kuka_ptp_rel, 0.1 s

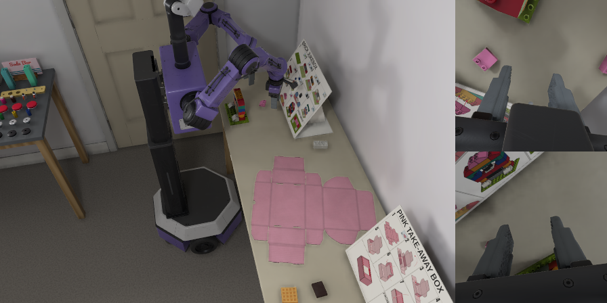R joints 141 -3 35 100 139 56 60, 457 -25 112, 0 -1 -100, -46 -89 1, 48. L joints 97 59 84 132 -53 -106 -59, 372 170 118, 0 -1 -100, -26 97 0, 48. Torso joints 683. Base. Camera 2 -1501 1479, 9 66 -74, 98 -20 -5

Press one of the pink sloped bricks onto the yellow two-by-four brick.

R: PTP_REL {A1 -2.63, A2 -1.97, A3 1.84, A4 -2.22, A5 -2.25, A6 0.21, A7 3.34}
L: PTP_REL {A1 0.03, A2 2.78, A3 -1.19, A4 0.97, A5 -1.18, A6 0.43, A7 5.13}
